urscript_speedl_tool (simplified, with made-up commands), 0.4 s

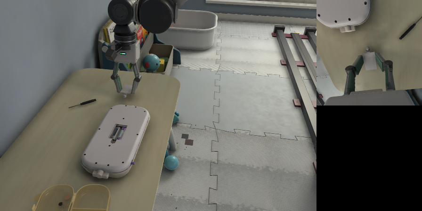R -99 523 832, -2 99 -10, -98 0 18, 34. Camera 556, 0 58 82, 100 0 0

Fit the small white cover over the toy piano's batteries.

speedl(in_tool([0.193, -0.028, -0.066, 0.00, -0.09, 0.03]), a=5)
rq_move(255)
